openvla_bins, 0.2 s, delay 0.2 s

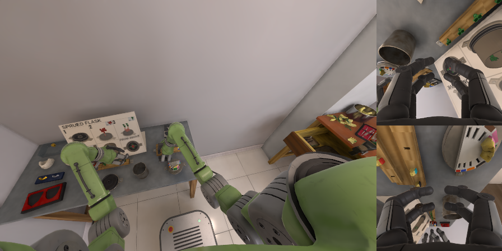R -162 189 774, -42 64 64, 25 76 -60, 18, tips 18 -17 130, 18 17 130, -18 17 131, -18 -17 130. L -376 174 719, 24 27 93, -81 -48 35, 19, tips 18 18 146, 18 -17 146, -18 -18 146, -18 18 146. Base. Camera 786, 0 -64 -77

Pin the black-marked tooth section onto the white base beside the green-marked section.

116 123 142 127 128 130 38 128 128 128 128 128 128 128 128 128 128 128 128 128 128 128 128 128 128 39 128 128 128 128 128 128 128 128 128 128 128 128 128 128 128
